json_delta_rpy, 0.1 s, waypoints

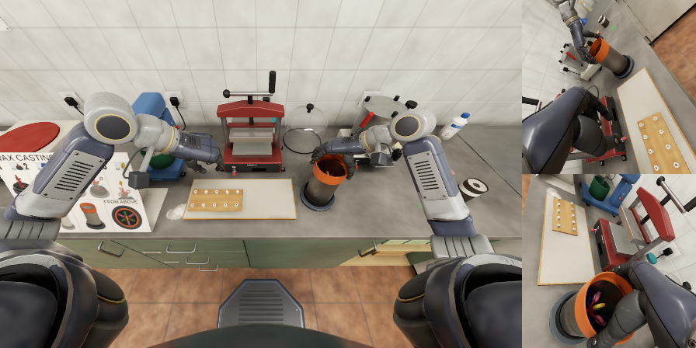R 471 -228 195, -2 0 -100, 57 82 -1, 96, tips 15 -15 121, 22 107 123, 4 104 126, -13 101 122, -28 99 105. L 412 141 264, 24 5 -97, -19 98 0, 13, tips 15 -28 125, 15 -67 125, 6 -43 74, -10 -40 66, -21 -39 60. Base. Head 0 53. Camera 108 0 640, 61 0 -80, 0 -100 0

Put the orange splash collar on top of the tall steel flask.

{"right": {"position": {"x": 0.1, "y": 0.0, "z": -2.1}, "rotation": {"roll": 0.0, "pitch": -0.4, "yaw": 0.0}, "grip": 0.95, "thumb": {"thumb_x": -1.5, "thumb_y": 5.7, "thumb_z": 1.3}, "index": {"index_x": -2.0, "index_y": -8.0, "index_z": 2.0}, "middle": {"middle_x": 0.3, "middle_y": -5.4, "middle_z": 0.4}, "ring": {"ring_x": 0.3, "ring_y": -2.2, "ring_z": 0.4}, "little": {"little_x": -0.2, "little_y": 1.5, "little_z": -0.3}}, "left": {"position": {"x": -0.2, "y": 0.7, "z": 0.2}, "rotation": {"roll": 0.0, "pitch": 0.1, "yaw": -0.4}, "thumb": {"thumb_x": 0.1, "thumb_y": -0.8, "thumb_z": -0.5}, "index": {"index_x": -0.6, "index_y": 0.4, "index_z": 0.1}, "middle": {"middle_x": -0.4, "middle_y": -0.2, "middle_z": 0.1}, "ring": {"ring_x": 0.0, "ring_y": 0.0, "ring_z": -0.1}, "little": {"little_x": 0.2, "little_y": 0.1, "little_z": 0.0}}, "base": {"forward": 0.6, "left": -0.2, "turn_left": 0.0}, "head": {"pan": -0.8, "tilt": -0.7}}
